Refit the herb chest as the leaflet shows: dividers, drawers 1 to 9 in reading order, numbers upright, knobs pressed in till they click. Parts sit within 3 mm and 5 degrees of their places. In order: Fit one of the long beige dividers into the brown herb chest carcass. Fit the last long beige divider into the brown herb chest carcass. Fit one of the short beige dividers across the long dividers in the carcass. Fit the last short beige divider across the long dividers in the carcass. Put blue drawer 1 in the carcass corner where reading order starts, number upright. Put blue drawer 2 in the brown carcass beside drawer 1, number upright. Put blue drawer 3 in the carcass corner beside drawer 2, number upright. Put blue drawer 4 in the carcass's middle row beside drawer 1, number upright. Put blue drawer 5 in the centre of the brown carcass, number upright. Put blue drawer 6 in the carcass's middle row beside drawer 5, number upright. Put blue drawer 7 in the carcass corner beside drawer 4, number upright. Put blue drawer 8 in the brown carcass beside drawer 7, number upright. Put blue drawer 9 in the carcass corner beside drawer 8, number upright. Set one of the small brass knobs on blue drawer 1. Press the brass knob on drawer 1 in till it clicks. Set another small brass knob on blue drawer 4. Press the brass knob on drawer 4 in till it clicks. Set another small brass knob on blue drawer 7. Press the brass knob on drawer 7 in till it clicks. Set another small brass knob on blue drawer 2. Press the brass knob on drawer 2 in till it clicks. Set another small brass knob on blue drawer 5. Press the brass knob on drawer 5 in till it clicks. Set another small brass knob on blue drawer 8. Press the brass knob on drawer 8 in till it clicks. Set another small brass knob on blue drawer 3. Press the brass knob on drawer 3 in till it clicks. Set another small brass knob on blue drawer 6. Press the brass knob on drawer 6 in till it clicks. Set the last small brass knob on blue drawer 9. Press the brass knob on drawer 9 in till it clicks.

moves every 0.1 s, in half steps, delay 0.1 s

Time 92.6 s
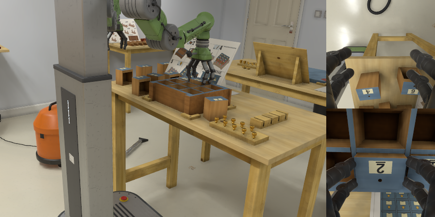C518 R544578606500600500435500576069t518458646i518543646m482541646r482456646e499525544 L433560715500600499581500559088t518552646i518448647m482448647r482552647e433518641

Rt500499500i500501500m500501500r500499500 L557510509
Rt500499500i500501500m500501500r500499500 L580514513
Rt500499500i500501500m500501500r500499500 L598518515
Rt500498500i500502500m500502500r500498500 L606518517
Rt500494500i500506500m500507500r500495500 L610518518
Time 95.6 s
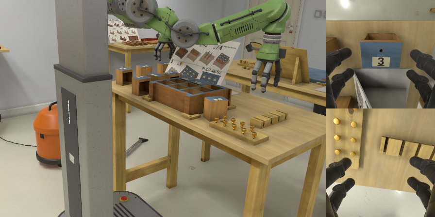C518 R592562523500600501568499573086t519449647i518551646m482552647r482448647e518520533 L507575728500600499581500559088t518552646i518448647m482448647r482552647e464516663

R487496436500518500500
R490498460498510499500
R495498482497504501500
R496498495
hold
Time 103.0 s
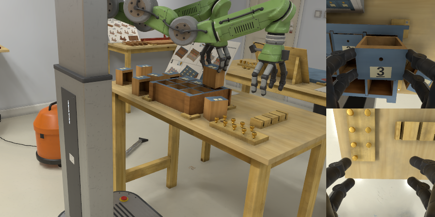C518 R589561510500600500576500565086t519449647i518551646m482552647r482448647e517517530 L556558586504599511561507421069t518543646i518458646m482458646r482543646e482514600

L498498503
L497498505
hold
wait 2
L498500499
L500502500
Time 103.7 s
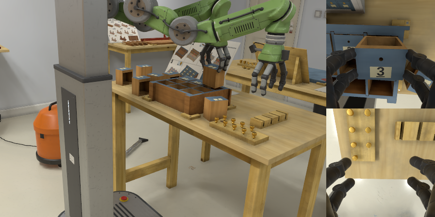C518 R589561511500600500576500565086t519449647i518551646m482552647r482448647e517517530 L556558587504599511561507421069t518543646i518458646m482458646r482543646e482514601

L499502502
L497504501
L496506499
L496508499
L496504495
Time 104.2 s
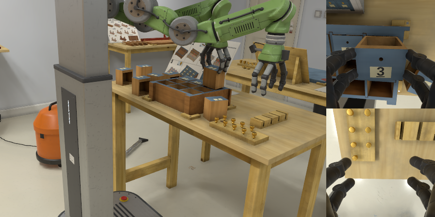C518 R589561511500600500576500565086t519449647i518551646m482552647r482448647e517517530 L557560587503599511561507421069t518543646i518458646m482458646r482543646e482514600

L497502493497500501500
L499502502492500502500
L499506512486500503500
L500510514485500504500
L501510513486500503500
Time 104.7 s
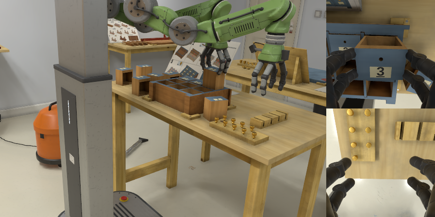C518 R589561511500600500576500565086t519449647i518551646m482552647r482448647e517517530 L557561587502600506561504421069t518543646i518458646m482458646r482543646e482515602

L500506507492500502500
hold
L496498502
hold
hold
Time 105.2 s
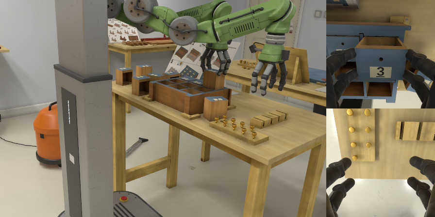C518 R589561511500600500576500565086t519449647i518551646m482552647r482448647e517517530 L557563588500600500561500421069t518543646i518458646m482458646r482543646e483516604

L497506501
L497518501
L497534501
L497546501
L497546501
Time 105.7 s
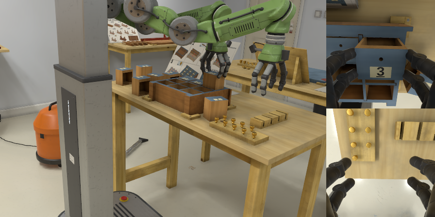C518 R589561511500600500576500565086t519449647i518551646m482552647r482448647e517517530 L557566589500600500561500421069t518543646i518458646m482458646r482543646e482517604

L497536501
L497526501
L497518501
L497508501
hold
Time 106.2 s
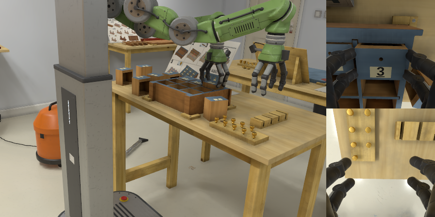C518 R589561511500600500576500565086t519449647i518551646m482552647r482448647e517517530 L557577589500600500561500421069t518543646i518458646m482458646r482543646e482521604

hold
Lt500479496i500532493m500532493r500468493
Lt500493499i500511499m500511499r500489499
Lt500501500i500499500m500499500r500501500
Lt500501500i500499500m500499500r500501500
Lt500501500i500498500m500498500r500501500
Lt500502500i500498500m500498500r500501500
Lt500505500i500495500m500495500r500505500
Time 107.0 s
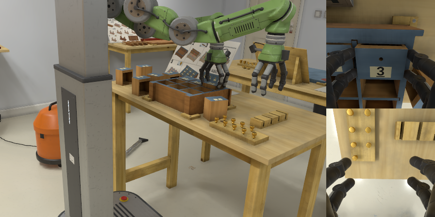C518 R589561511500600500576500565086t519449647i518551646m482552647r482448647e517517530 L557577589500600500561500421075t518546646i518455646m482455646r482546646e482521604

hold
L497500501t500503500r500503500
hold
L497496501
L496486499
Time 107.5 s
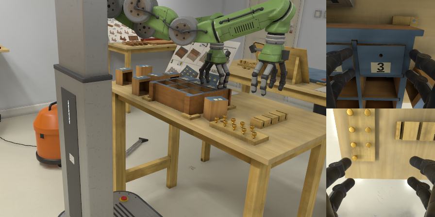C518 R589561511500600500576500565086t519449647i518551646m482552647r482448647e517517530 L557577589500600500561500421083t518550646i518451646m482451646r482549646e482521604

L495474504t500495500i500503500m500503500r500497500
L486468524t500493500i500505500m500505500r500494500
L473470552500498500500i500505500m500505500
L461482577i500505500m500505500r500494500
L454492594500496500500i500504500m500504500
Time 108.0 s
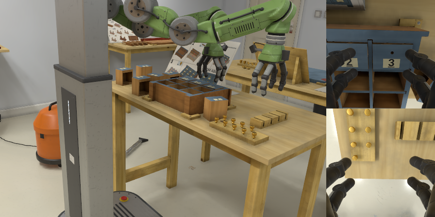C518 R589561510500600500576500565086t519449647i518551646m482552647r482448647e517517530 L554571596501600500561499421073t518544646i518455646m482455646r482545646e479521607

L450500601i500501500m500501500r500499500
L451502602501496503500t500494500i500508500m500508500r500492500
L451502599501496503500t500498500i500501500m500501500r500499500
L451502599502496501500
L448502600502496501500r500503500
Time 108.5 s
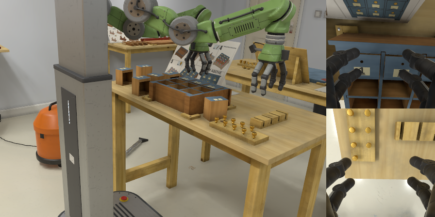C518 R589561511500600500576500565086t519449647i518551646m482552647r482448647e517517530 L542571622501600499564499423064t518540646i518460647m482460646r482539646e467524616

L445500601
L444502599502496501500
L442502598502496501500
L440502597502496501500
L440500594502496501500
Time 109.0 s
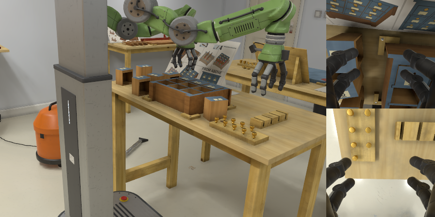C518 R589561511500600500576500565086t519449647i518551646m482552647r482448647e517517530 L528571648501600499566499425066t518541646i518459646m482459646r482541646e457525622

L438500593
L435502594502496501500
L432502592
L433500590502496501500
L434500588
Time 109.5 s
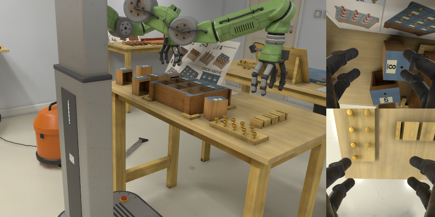C518 R589561511500600500576500565086t519449647i518551646m482552647r482448647e517517529 L511571673501600499569499427066t518541646i518459646m482459646r482541646e451525627

L434500588501496503500
L438500583
L444500573502496501500
L459500552
L475500531
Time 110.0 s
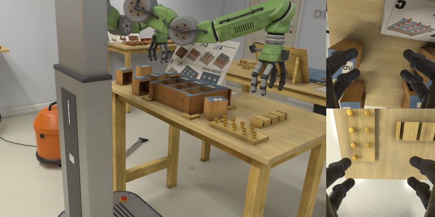C518 R589561511500600500576500565086t519449647i518551646m482552647r482448647e517517530 L496572695501600499571499430067t518541646i518459646m482459646r482541646e449523634

L488500514
hold
L498498499
hold
hold
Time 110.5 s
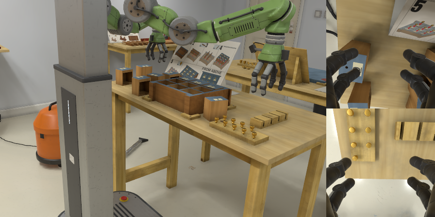C518 R589561511500600500576500565086t519449647i518551646m482552647r482448647e517517530 L494572697500600500571500430067t518541646i518459646m482459646r482541646e449522636

hold
L498500499
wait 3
B496501500
B486502500
B473505500
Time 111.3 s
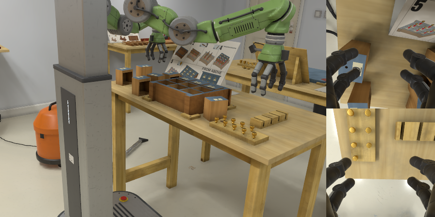C518 R589561510500600500576500565086t519449647i518551646m482552647r482448647e517517529 L493572697500600500571500430067t518541646i518459646m482459646r482541646e448522636

B460507500
B449509500
B442510500
B440511500
B442510500
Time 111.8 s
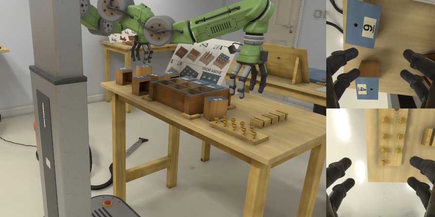C518 R565561498500600501576500565086t519449647i518551646m482552647r482448647e496517519 L470571685500600500571500430067t518541646i518459646m482459646r482541646e428522625

B448509500
B458507500
L506502502 B470505500
B484503500
hold
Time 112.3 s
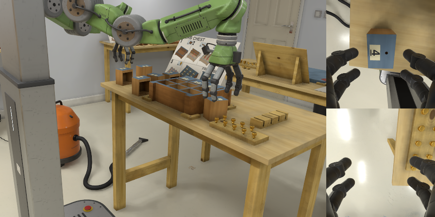C518 R544560487500600501576499565086t519449647i518551646m482552647r482448647e474517507 L449571674501600500571499430067t518541646i518459646m482459646r482541646e406522614

hold
hold
hold
hold
hold
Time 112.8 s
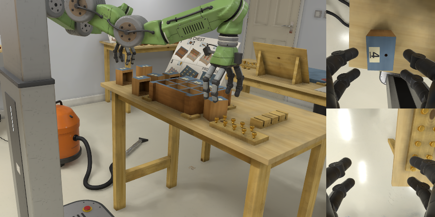C518 R546561488499600500576500565086t519449647i518551646m482552647r482448647e473517507 L451572675500600499571500430067t518541646i518459646m482459646r482541646e405522613

hold
hold
hold
L502512501
L500524500
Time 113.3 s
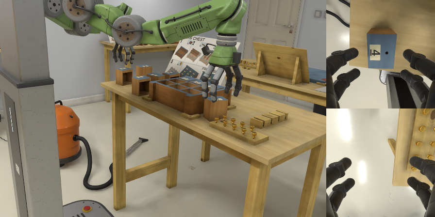C518 R545561488500600500576500565086t519449647i518551646m482552647r482448647e473517507 L450572674500600500571500430067t518541646i518459646m482459646r482541646e405522613

L499536497
L498540499
L498538499
L500528500t500497500i500503500m500503500r500497500
L498516499t500495500i500505500m500505500r500495500
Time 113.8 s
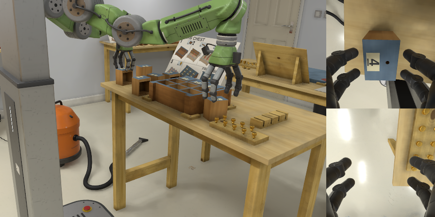C518 R545561488500600500576500565086t519449647i518551646m482552647r482448647e473517507 L450582674500600499571500430066t518541646i518459646m482459646r482541646e405526613

Lt500495500
Lt500495500i500505500m500505500r500495500
Lt500495500i500505500m500505500r500495500
L498498499t500495500i500505500m500505500r500495500
Lt500501500i500501500m500501500r500495500
Lt500494499i500509499m500509499r500492499
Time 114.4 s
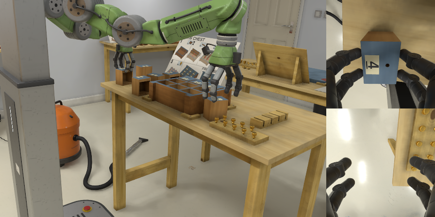C518 R545561488500600500576500565086t519449647i518551646m482552647r482448647e473517507 L450583674500600500571500430053t518534647i518465647m482465647r482535646e404527613

Lt500483496i500524494m500524494r500477494
Lt500473492i500538487m500538487r500464487
L498496499t500472490i500540484m500540484r500461484
L497486501r500461485
L497470501m500539485
L498444499
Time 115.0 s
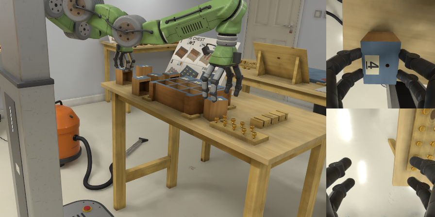C518 R545561488500600500576500565086t519449647i518551646m482552647r482448647e473517507 L450582674500600500571500430049t518532646i518467646m482467646r482532646e404526613

L499420497500498500500
L509404489500492500500
L523404477500486500500
L545426458498472499500
L564454437499460497500
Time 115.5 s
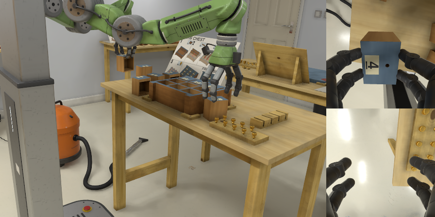C518 R545561488500600500576500565086t519449647i518551646m482552647r482448647e473517507 L453562672501600501575500434049t518532646i518467646m482467646r482532646e406518613

L575474427499454497500
Re500502500 L579486425498452496500e522488481
L580490423499452494500
L578492422501452496500
L575492423501452496500
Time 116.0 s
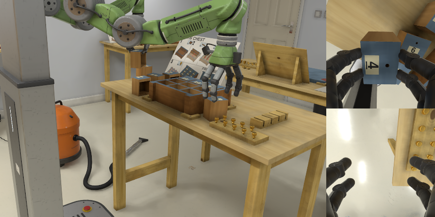C518 R545561488500600500576500565086t519449647i518551646m482552647r482448647e473518507 L473555654503600501595497469049t518532646i518467646m482467646r482532646e412516609

L577490424502452494500
L579490425502452494500e544500484
L577490424501452496500e552496484
L577490424502452497500e554492480
Re503500499 L577490424503452495500e559494479
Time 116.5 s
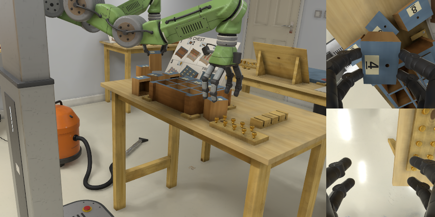C518 R545561488500600500576500565086t519449647i518551646m482552647r482448647e473518507 L494553633505600505599495513049t518532646i518467646m482467646r482532646e423517605

L577488424503452495500
R496498499 L575492427502452497500
L566510436502458497500
L550528449502468497500
L526534472499482497500
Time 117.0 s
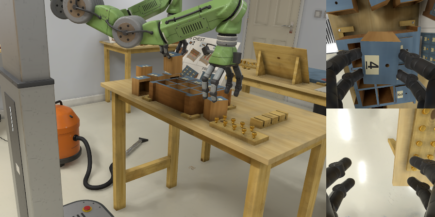C518 R545561488500600500576500565086t519449647i518551646m482552647r482448647e473518507 L515552614503599510584492553049t518532646i518467646m482467646r482532646e440514598

L507528493499492497500
L496518502
hold
hold
hold
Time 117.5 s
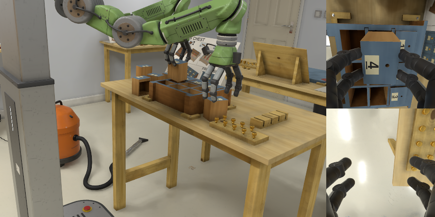C518 R545561488500600500576500565086t519449647i518551646m482552647r482448647e473518507 L518558610503599511579491561049t518532646i518467646m482467646r482532646e442517596

L497500501500502500500
L496500502
L495502504
L496504502
L497508501
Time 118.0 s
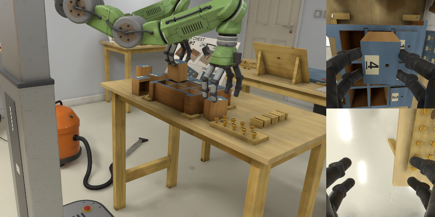C518 R545561488500600500576500565086t519449647i518551646m482552647r482448647e473518507 L518559610503599511580491560049t518532646i518467646m482467646r482532646e442517597

L496508499
L496504495
L497502493
L499504502493500500500
L499506512486500503500
